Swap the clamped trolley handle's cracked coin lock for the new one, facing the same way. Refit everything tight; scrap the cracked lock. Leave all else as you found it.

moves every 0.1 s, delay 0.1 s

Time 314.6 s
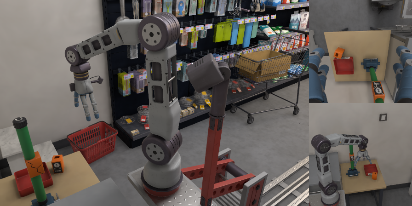C527 R426631494500600500556500417126t518426647i518574647m482574647r482426647e506539452

hold
R500497500
R501490501e502491502
R501482501e503482504
R501478501e503478505
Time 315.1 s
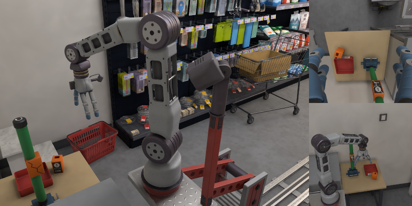C527 R426628495500600500556500417126t518426647i518574647m482574647r482426647e506537453

R500478500e503479505
R500481499e502480506
R499488499e500484505
R498496499
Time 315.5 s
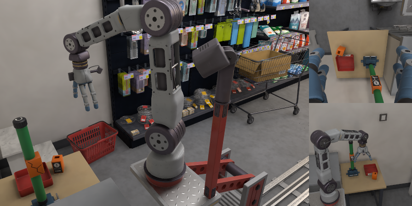C527 R426619495500600500556500417126t518426647i518574647m482574647r482426647e507528455

hold
hold
hold
hold
R496496495500503500500t500503500i500497500m500497500r500503500
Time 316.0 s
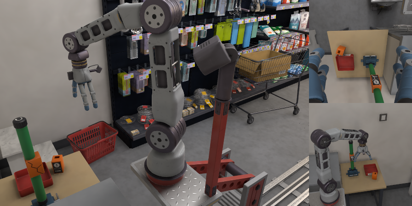C527 R426619494500600500556500417126t518426647i518574647m482574647r482426647e507526456

R491492489500509500500t500506500i500494500m500494500r500506500
R488490485500522500500t500509500i500491500m500491500r500509500
R487490483500536500500t500510500i500490500m500490500r500510500
R485491483500547500500t500509500i500490500m500490500r500510500
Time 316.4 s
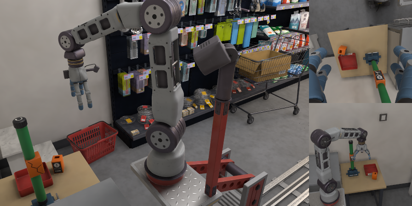C527 R422616490500600500541500409119t518432647i518567647m482567647r482433647e507526456

R485491483500553500500t500507500i500489500m500489500r500511500
R485491483500556500500t500505500i500489500m500489500r500511500
R486491482500556501500t500505500i500489500m500489500r500511500
R486492483500556501500t500506500i500489500m500489500r500511500
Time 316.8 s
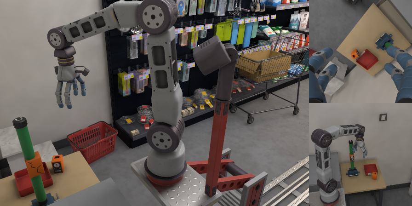C527 R416612482500600501466501406095t518443647i518554647m482554647r482446647e504526456

R486492483499556500500t500507500i500489500m500489500r500511500
R485492482499556500500t500508500i500489500m500489500r500511500
R485492482500556500500t500509500i500489500m500489500r500511500
R485492482500556501500t500509500i500490500m500490500r500510500
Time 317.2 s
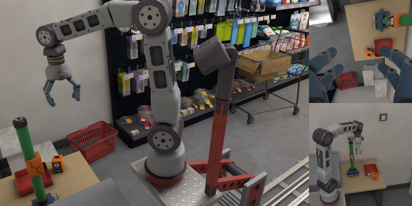C527 R410608475500600500407500463074t518451647i518541647m482541647r482459647e501527456

R485492483500556501500t500509500i500495500m500495500r500505500
R485492483500556500500t500509500i500496500m500496500r500504500
R485493482500556500500t500505500
R486493482500556501500t500505500
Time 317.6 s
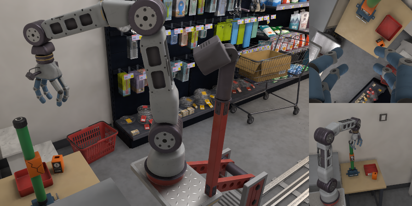C527 R403605467500600501411500545054t518462647i518533647m482533647r482467647e496527455

R485493482500556501500t500503499i500496499m500496499r500504499
R484494482499556501500t500509498i500488497m500488497r500512497
R485494482499556501500t500503500i500500499m500500499r500500499
R485495482500556500500i500503501m500503501r500497501
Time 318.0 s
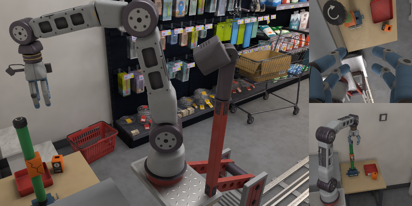C527 R396602459500600500474500597043t518469646i518527646m482527646r482473646e491528454

R485495481500556500500t500498501i500506501m500506501r500494501
R485496482500556500500
R485496482500555500500
R484498481500550501500
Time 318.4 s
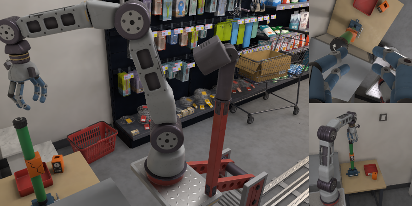C527 R390600451500600500555500584045t518469647i518530646m482530646r482470646e485530452

R485499481500542501500
R487503485500528500500
R490506489500514500500
R495504494500505500500
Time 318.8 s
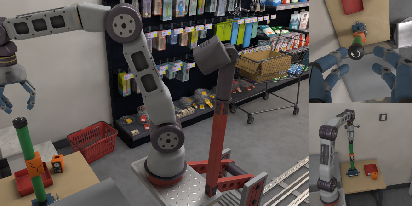C527 R384600443500600500593500537045t518469647i518531646m482531646r482469646e478532450

hold
hold
R500508499499501500500
R500518498
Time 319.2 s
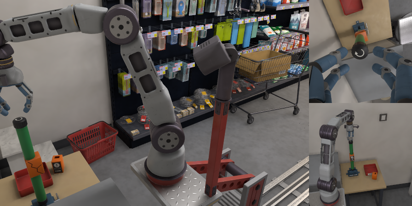C527 R382601441500600501595500532045t518469647i518531646m482531646r482469646e477532450

R499525498
R500527499500501501500t500502500i500499500m500499500r500501500
R500523500t500506500i500495500m500495500r500505500
R500515500500500500500t500509500i500492500m500492500r500508500
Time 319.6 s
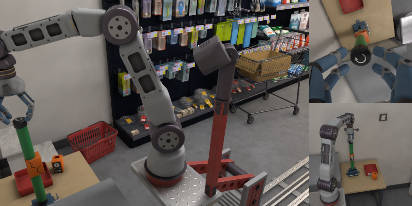C527 R382611441500600500595500531045t518470647i518530646m482530646r482470646e476533449

R500508500t500510500i500489500m500489500r500511500
Rt500508500i500489500m500489500r500511500
Rt500501500i500499500m500499500r500501500
Rt500513495i500484494m500485494r500514494
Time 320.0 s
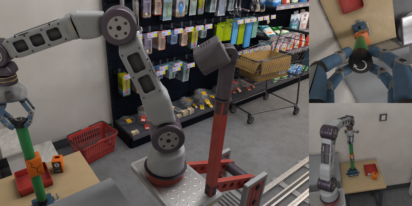C527 R382615441500600500595500531028t518478647i518522647m482521647r482479647e475533449

Rt500522490i500472487m500473487r500527487
Rt500525488i500467483m500468484r500531484
R500499500500496500500m500470485
R500499500500477500500r500528486
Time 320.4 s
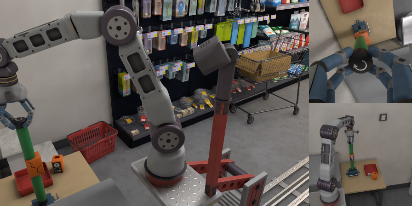C527 R382615440500600500595500531024t519480646i518520646m482519645r482482645e475533449

R500498500500456500500m500472486
R499498501500446500500t498526487i500463480m500469483r500531484
R499498501500444500500t498529485i500459477m500465480r500534481
R499498500500444500500t498532482i500456472m500461476r500538477
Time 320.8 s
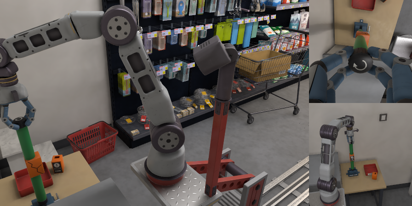C527 R383615440500600500566500575024t520481646i518521646m482517645r482483645e475533449

R499498500500444500500
R498498500499444500500
R498498500499444501500t498531483i500457473
R498498499500444501500
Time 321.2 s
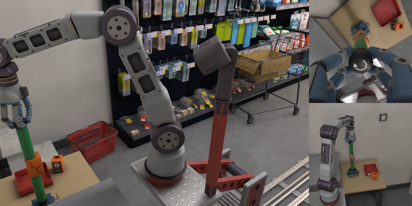C527 R383615441501600500489500599023t520481645i518521646m482517645r482484645e475533449

R498498499500444500500
R498498499500444500500
R499498499499444500500i501456472m501461476r501537477
R499498498499443500500
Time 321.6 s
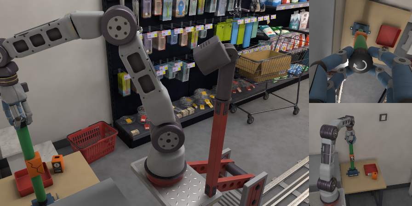C527 R383615441500600500419500558023t520481646i518521646m482517645r482484645e475533449

R499498498500444500500
R500498498500444500500
R500498498499444500500
R500498498499444500500i501457473m501461476r501537478
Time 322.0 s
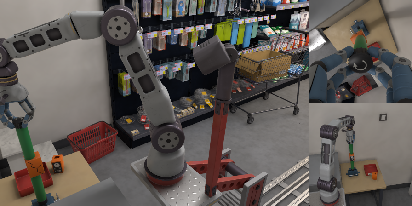C527 R382615441500600500402500478023t520481646i518521646m482517645r482484645e475533450

R501498497500444500500
R501498498500444500500i501456472m501461476r501537478
R501498498500444499500i501456472m501462476r501537477
R502498498500444499500i501456472m501462476r501537478
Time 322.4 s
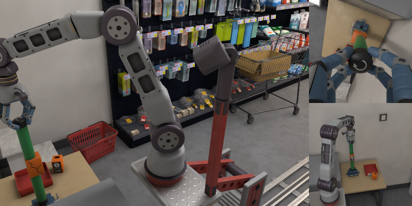C527 R382615441499600500451500413023t520481646i518520646m482517645r482483645e475533450

R502498498500444500500i501456472m501462476r501537478
R502498499500444500500i501456472m501462476r501537478
R502498499500444500500t498524488i501465481m501470484r501530485
R502498500500444499500t499509497i500487496m500489496r500511496
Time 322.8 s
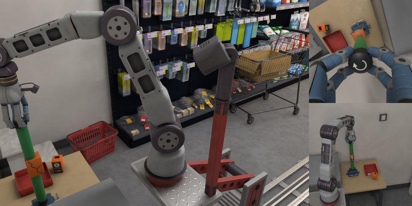C527 R382615441499600500531500405023t520481646i518520646m482517645r482483645e475533449

R502498500500444499500t500499500i500500501m500501500r500500501
R502498500500444500500r500499500
R501499500500448500500i500500499
R501500501500467500500t500500499i500500499m500500499r500501499
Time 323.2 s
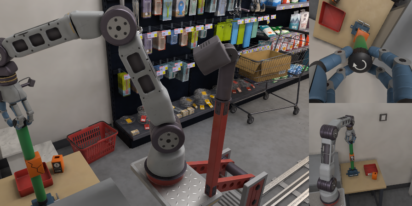C527 R382614440500600499591500460028t520479646i518522647m482519646r482481646e475533449

R500500501500488500500t500498500i500502499m500502500r500499499
Rt500496500i500504500m500504500r500498499
Rm500504500r500498499
R500499500500504500500t500499500i500501500
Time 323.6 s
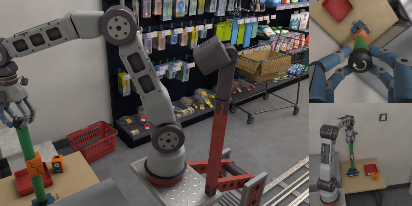C527 R382614440500600499599500488032t520477646i518524646m482521645r482479645e475533449

R500500500500523500500m500501500
R500500500500544500500m500499500
R500500500500554500500m500499500
R500500500500555500500t499499500m500502501r500498501
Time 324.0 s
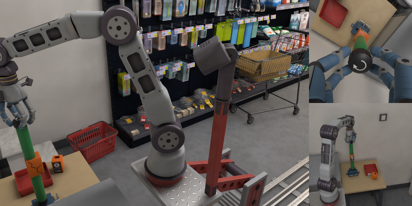C527 R382614441500600499590500455034t520476646i518526646m482524645r482477645e475533450

R500500500500555500500
R500500500500556500500i500501500r500498501
R500500500500556500500t499499500m500502500r500498501
R500500500500555500500r500498501
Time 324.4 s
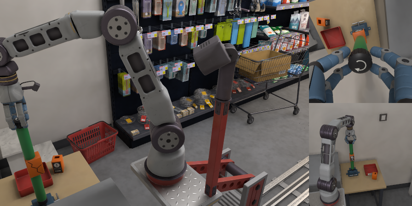C527 R382614441500600500527500404035t519475646i518526646m482525646r482476646e475533450

R500500500500555500500t499499501r500498501
R500500500500555500500
R500500500500555500500
R500500500500555500500i500500501m500501501
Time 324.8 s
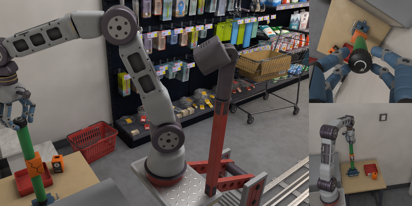C527 R382614441500600500447500415037t518473647i518527646m482526646r482474647e475533449

R500500500500556500500
R500500500500556500500
R500500500500555500500
R500500500500555500500
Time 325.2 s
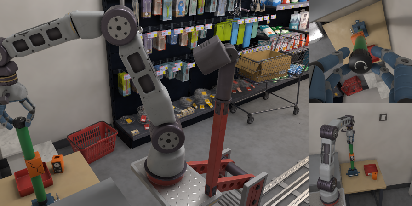C527 R382614441500600500401500483037t518473647i518527647m482527647r482474647e475533449

R500500500500555500500
R500500500500555501500
R500500500500555501500
R501500500500556500500
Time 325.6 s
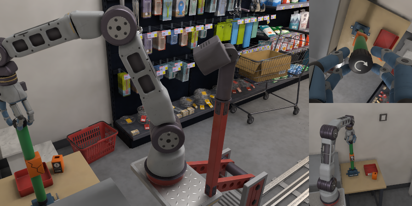C527 R382614441500600500421500562037t518473647i518527647m482527647r482474647e475533449

R500500500500556500500
R500500500500555500500
R500500500500555500500
R500500500500555500500
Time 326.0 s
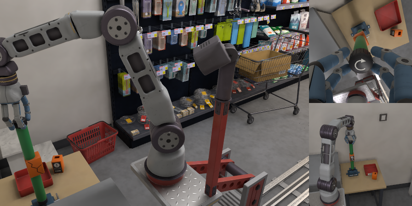C527 R382614441500600500493500600037t518473647i518527647m482527647r482474647e475533449

R500500500500555501500
R500500500500556501500t500502500i500497500m500498500r500502500
R500500500500556500500t500506500i500494500m500494500r500505500
R500500500500551500500r500505500
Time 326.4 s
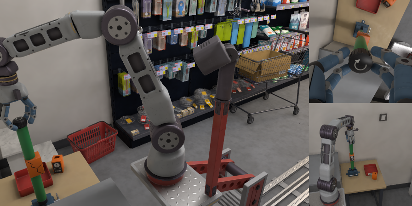C527 R382614441499600500570500572036t518474647i518526647m482527647r482474647e475533449

R500500500500532500500t500506500i500494500m500494500r500505500
R500500500500508500500t500503499i500496499m500497499r500503499
R500500500500479500500t500507497i500490496m500492497r500508497
R500500500500456500500t500510496i500485494m500487495r500513495
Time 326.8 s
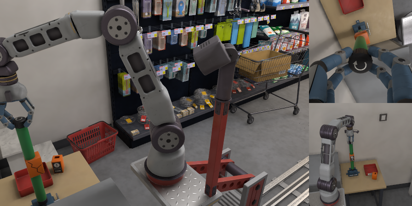C527 R382614441500600500595500532027t518479647i518522647m482522647r482478647e475533449

R500500500500446500500
R500499500500444500500t500510497i500485495m500488496r500513496
R500499500500444500500t500511496i500483494m500486495r500515495
R500499500500445500500t500512496i500481493m500484494r500517494
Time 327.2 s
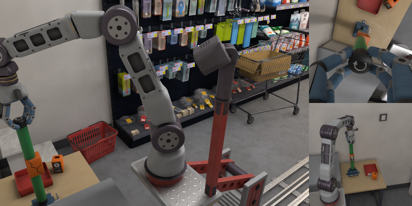C527 R382614441500600500549500587024t519480646i518521646m482519646r482480646e475533449

R500499500500445500500t499512495i500480492m500483494r500517494
R500499500500445500500
R500499500500445500500
R500499500500444500500
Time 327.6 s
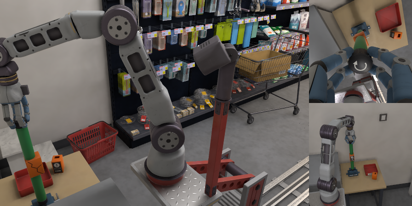C527 R382614441500600500468500595024t519481646i518520646m482519646r482481646e475533450

R500499499500444500500
R500499499500445500500
R500499499500445500500
R500499500500444500500
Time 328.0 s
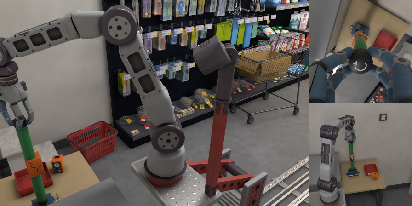C527 R382614441500600500408500540023t519481646i518520646m482519646r482481646e475533450

R500499500500444500500
R500499499500445500500
R500499499500445500500
R501499499500445500500
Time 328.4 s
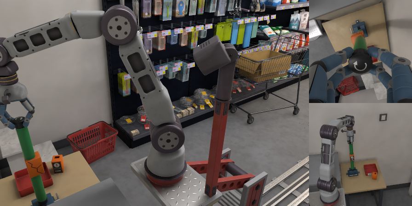C527 R382614441500600500409499459023t519481646i518520646m482519646r482481646e475533450

R501499499500444500500
R501499499501444500500
R501499500501445500500
R501499500500445500500
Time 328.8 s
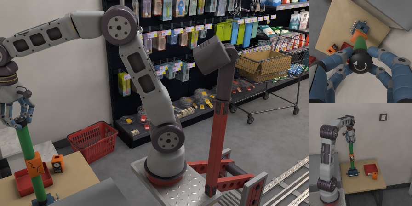C527 R382614441500600500470500405023t519481646i518520646m482519646r482480646e475533449

R501499500500445499500
R501499500500444499500t500509497i500485495m500488496r500513496
R501499500500444500500t500503499i500495499m500496499r500505499
R501499500500445500500t500499500i500501500m500501500r500499500
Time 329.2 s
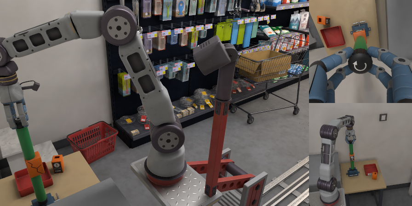C527 R382614441500600500551500414023t519480646i518520646m482519646r482480646e475533449

R500499500500445500500
R500500500500448500500m500501500
R500500500500468500500t500499500i500500499m500501500r500500499
R500500500500489500500t500497500i500502500m500503500r500498500
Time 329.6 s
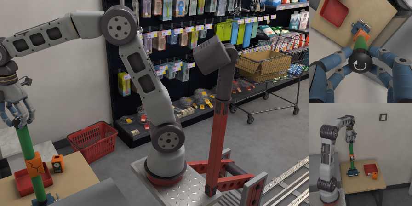C527 R382614441500600500597500477028t519479646i518522646m482521646r482478646e475533450

Rt500495500i500504500m500505500r500496500
hold
R500500500500504500500t500498500r500498500
R500500500500523500500m500502500r500499500
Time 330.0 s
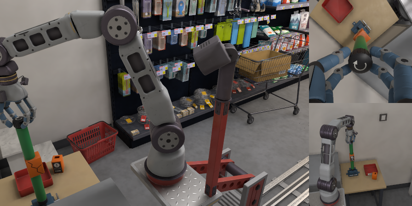C527 R382614441500600500599500487035t519474646i518525646m482525646r482475646e475533450

R500500500500544500500r500499500
R500500500500553500500t499499500
R500500500500555500500
R500500500500555500500i500501500
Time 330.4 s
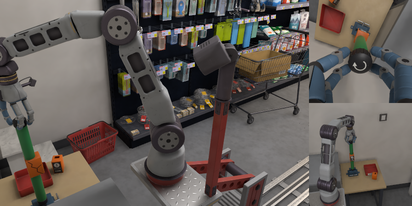C527 R382614441500600500578500438037t519474646i518526646m482526646r482474646e475533450

R500500500500555500500
R500500500500555500500
R500500500500555500500
R500500500500556500500
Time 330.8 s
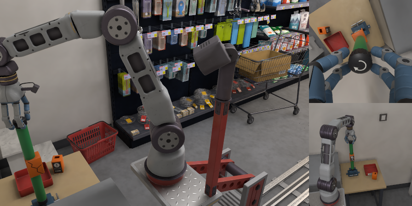C527 R382614441500600500506500400038t518473646i518527646m482527646r482474646e475533449

R500500500500556500500
R500500500500555500500
R500500500499555500500
R500500500499555500500
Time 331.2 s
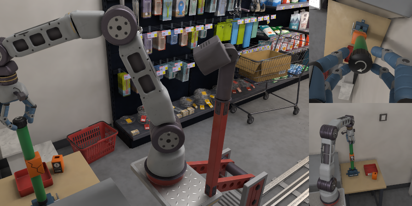C527 R382614441500600500430500429038t518473646i518527646m482527646r482474646e475533449

R500500500500555500500
R500500500500555500500
R500500500500555500500
R500500500500556500500
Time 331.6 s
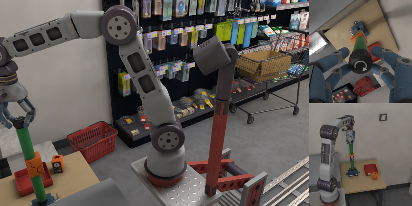C527 R382614441500600500400500504038t518473646i518527646m482527646r482474646e475533449

R500500500500556500500
R500500500500555500500
R500500500500555500500
R500500500500555500500
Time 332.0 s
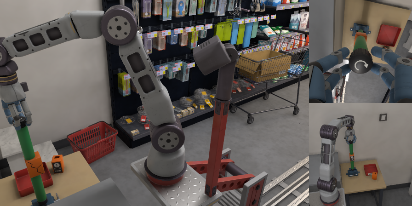C527 R382614441500600500436500577038t518473646i518527646m482527646r482474646e475533449

R500500500500555500500
R500500500500555500500
R500500500500555500500
R500500500500555500500
